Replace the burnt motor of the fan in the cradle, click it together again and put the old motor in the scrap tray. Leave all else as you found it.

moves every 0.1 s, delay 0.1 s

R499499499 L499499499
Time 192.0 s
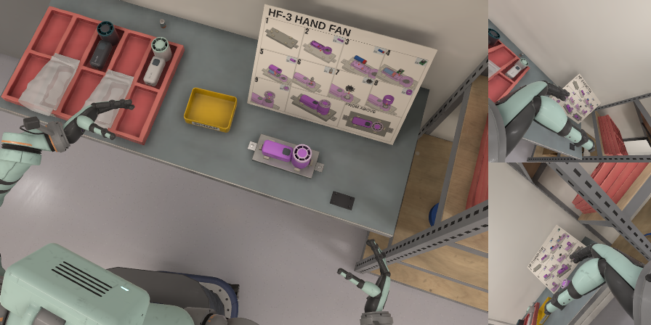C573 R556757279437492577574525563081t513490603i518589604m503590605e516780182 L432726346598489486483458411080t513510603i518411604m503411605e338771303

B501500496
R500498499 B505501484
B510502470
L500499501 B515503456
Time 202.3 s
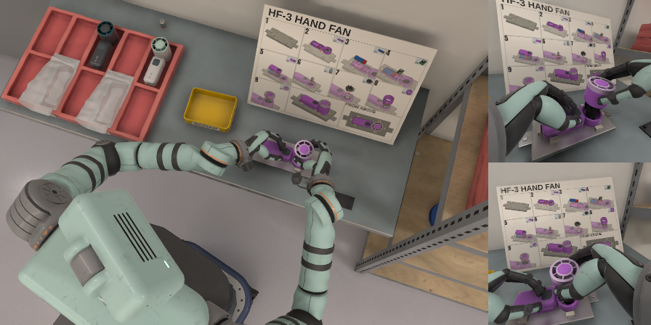C573 R533790350447564556573500569041t512513605i518567605m503568606e530796243 L519798352574564476468502405013t513474605i518448606m503447605e407788345

R511499497499498500500 L500502499
R523499494499496500500 L499494499t500502500i500498500m497494504e501497504
R534498491499494499500e523487493 L494489501499498501500t500506500i500494500m497490503e499497504
R541497488499493499500t504534489m500485496e526483492 L488485504500495501500m499491501e496500500
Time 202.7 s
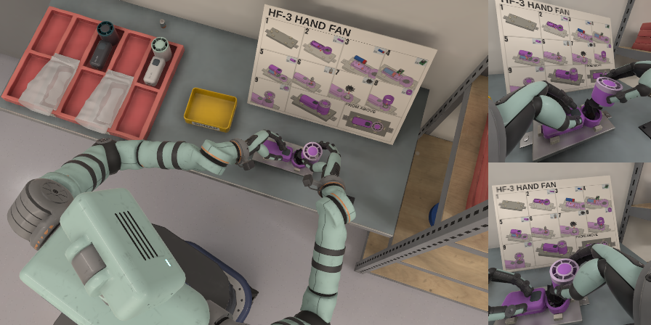C573 R543791347445565552569501573041t512513605i518567605m503568606e537792241 L518796352573564477469500405019t513476605i518446606m500442608e407788346

R543498486499492499500e526481493 L477485508500490502500m502499498e492504495
R542502486498492498500e522482496 L469486511500486503500m503503497e489508492
R534515489499495499500 L466487513501484503500e490509489
R524527493499497499500 L466488514501484503500e492509488
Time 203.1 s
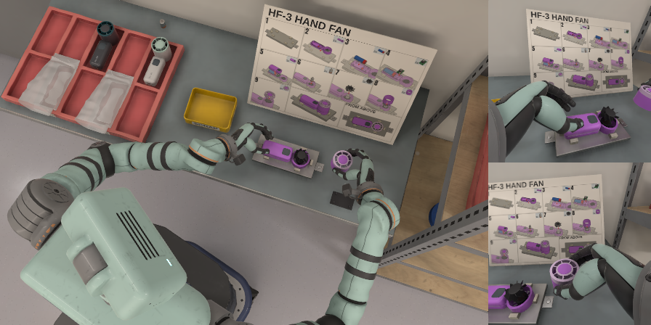C573 R561794342440567544560501580041t512513605i518567605m503567605e546786238 L506790357574567491488500401025t513479605i518442606m503441606e402791343

R511527497 L473490511500487503500e495507490
R502523499 L481493508500491502500e498505493
R499516499 L489496504500495501500e500503496
R499510499500500500500t503526493i499484497m501489497 Le501501499
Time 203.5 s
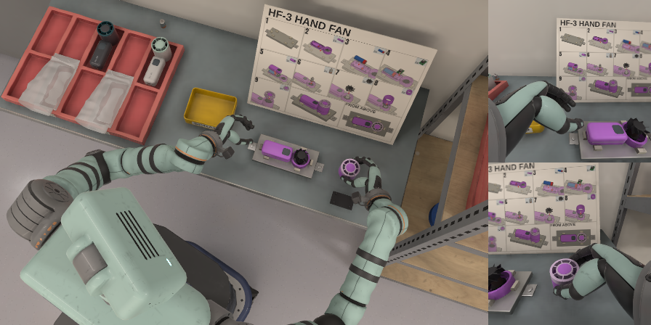C573 R564804341440568543559501581041t512513605i518567605m503567605e543788239 L498788362572569501502500400025t513480605i518442606m503442606e401793339

R499507500t501509499i500494500m500496500
R499506500t500499500i500501500m500501500
Rt499499500i500501500m500502500
Rt500499500i500502500m500502500
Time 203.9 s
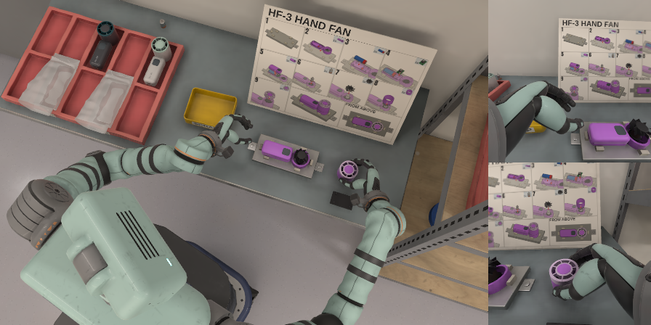C573 R564807341440567543559501581046t512510605i518569606m503569606e542789239 L498788362572569501502500400025t513480605i518442606m503442606e401793339

Rt500499500i500502500m500502500
Rt500494500i500505500m500505500
Rt500489500i500510500m500510500
Rt500492500i500507500m500507500
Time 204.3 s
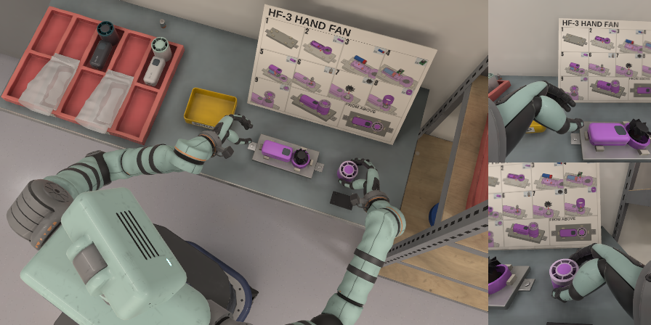C573 R564807341440567543559501581057t512505605i518574606m503574606e542789239 L498788362572569501502500400025t513480605i518442606m503442606e401793339

Ri500502500m500502500
Rt500500499
Rt500501500
R498498499
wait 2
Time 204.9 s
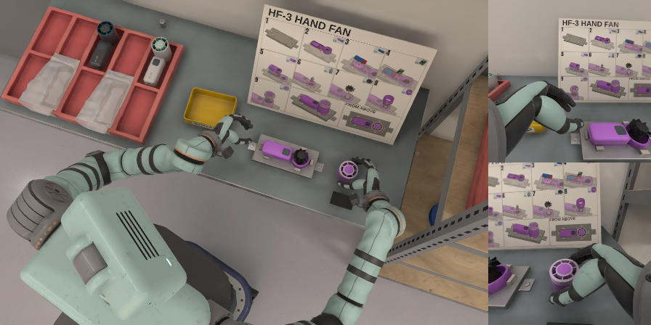C573 R564807341440567543559501581062t512502605i518577606m503577606e542789239 L498788362572569501502500400025t513480605i518442606m503442606e401793339

hold
R499486500498499496500
R498474500496497492500t500501500i500499500m501498500
R494469501495495489500t500504500i500497500m501495500
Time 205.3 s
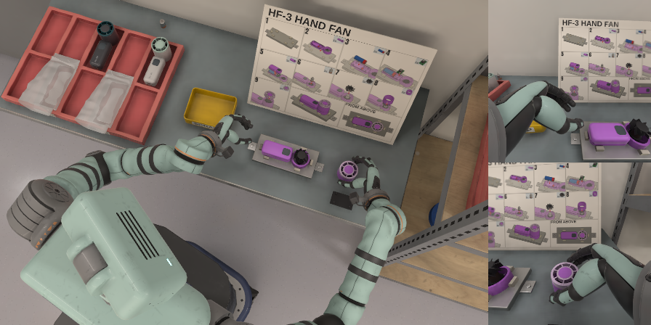C573 R564802341443572540557500582061t512502605i518576606m503576606e545786239 L498788362572569501502500400025t513480605i518442606m503442606e401793339

R489468503494494487500
R483478505493493486500i500497500m500496500
R477489507493493486500t500504500i500497500
R473495508493494486500i500497500
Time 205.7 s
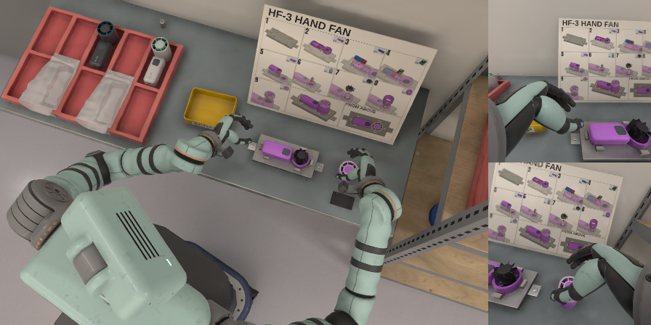C573 R558793343457586527549497587053t512506605i518573606m504571606e550781242 L498788362572569501502500400025t513480605i518442606m503442606e401793339

R472497508493494486500t500502500i500499500m500498499
R472497508493493486500t501506500i500497500m500497499e498497519
R471497508493493486500t501500500i500500499m500499500
R471497508493494486500t500505500i500496500m500499500
